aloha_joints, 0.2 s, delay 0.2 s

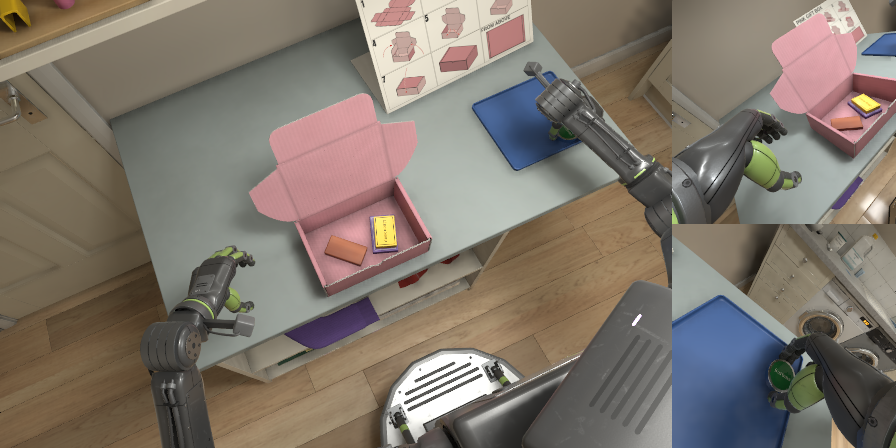R joints 43 40 -35 80 14 -109 97, 520 -439 869, -1 0 -100, 3 -100 0, 52, tips 15 14 125, 24 82 126, 6 82 125, -10 40 63, -21 39 56. L joints 10 62 12 115 83 -75 5, 435 333 1027, 4 -29 -96, -93 33 -14, 62, tips 15 -8 124, 21 -85 126, 4 -86 125, -12 -85 121, -27 -88 109. Torso joints 439. Base. Camera 125 211 1867, 38 -7 -92, -40 -91 -9
[0.166, 1.074, 0.203, 2.001, 1.452, -1.302, 0.091, 0.65, 0.015, -0.008, 0.124, 0.021, -0.085, 0.126, 0.004, -0.086, 0.125, -0.012, -0.085, 0.121, -0.027, -0.088, 0.109, 0.743, 0.696, -0.609, 1.388, 0.253, -1.894, 1.697, 0.55, 0.015, 0.014, 0.125, 0.024, 0.082, 0.126, 0.006, 0.082, 0.125, -0.010, 0.040, 0.063, -0.021, 0.039, 0.056, 0.439, 0.000, 0.000, 0.000]

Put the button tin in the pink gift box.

[0.167, 1.075, 0.202, 2.001, 1.452, -1.302, 0.091, 0.65, 0.015, -0.008, 0.124, 0.021, -0.085, 0.126, 0.004, -0.086, 0.125, -0.012, -0.086, 0.121, -0.027, -0.088, 0.109, 0.742, 0.698, -0.611, 1.390, 0.249, -1.896, 1.697, 0.35, 0.015, 0.028, 0.122, 0.023, 0.073, 0.124, 0.006, 0.073, 0.124, -0.010, 0.040, 0.058, -0.021, 0.040, 0.053, 0.439, 0.000, 0.000, 0.000]
